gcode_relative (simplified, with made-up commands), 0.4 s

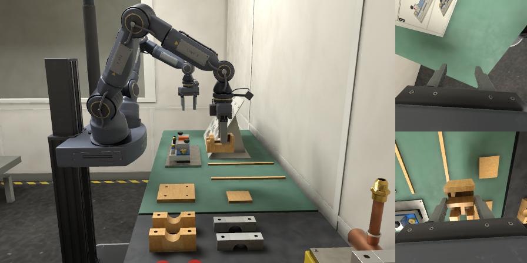R 486 -338 179, 0 0 -100, -1 -100 0, 56. L 382 387 162, 0 0 -100, -93 -38 0, 60. Base. Camera 357 -1364 449, 4 97 -24, 100 -4 0

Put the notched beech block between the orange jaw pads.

T1 G91 G1 X-37.9 Y100.6 Z-2.3 A-0.3 B0.4 C0.0 S46.5
T2 G91 G1 X-0.2 Y0.4 Z-0.1
